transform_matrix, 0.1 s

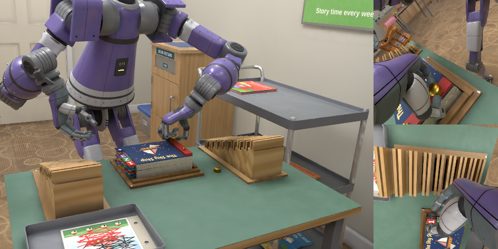R 365 -309 181, 64 65 -42, -30 -30 -91, 28, tips 15 26 125, 21 68 126, 4 69 125, -12 69 121. L 356 7 72, 0 0 -100, 57 82 0, 13, tips 17 -26 107, 17 -65 108, 6 -43 74, -10 -40 66. Base. Camera 1293 -787 538, -70 64 -31, 66 75 4
right matrix: 0.711 -0.296 0.638 0.365 -0.703 -0.297 0.646 -0.309 -0.001 -0.908 -0.419 0.181; gripper: 0.028; thumb: 0.015 0.026 0.125; index: 0.021 0.068 0.126; middle: 0.004 0.069 0.125; ring: -0.012 0.069 0.121
left matrix: -0.819 0.574 -0.001 0.356 0.574 0.819 0.001 0.007 0.001 0.000 -1.000 0.072; gripper: 0.013; thumb: 0.017 -0.026 0.107; index: 0.017 -0.065 0.108; middle: 0.006 -0.043 0.074; ring: -0.010 -0.040 0.066
base: 0.000 0.000 0.000

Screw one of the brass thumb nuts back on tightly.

right matrix: 0.711 -0.295 0.638 0.365 -0.703 -0.297 0.646 -0.309 -0.001 -0.908 -0.419 0.181; index: 0.021 0.069 0.126; middle: 0.004 0.068 0.125; ring: -0.012 0.068 0.121
left matrix: -0.793 0.609 -0.001 0.356 0.609 0.793 0.001 0.007 0.001 0.000 -1.000 0.072; gripper: 0.000; thumb: 0.018 -0.039 0.101; index: 0.019 -0.052 0.101; middle: 0.006 -0.043 0.072; ring: -0.010 -0.040 0.064
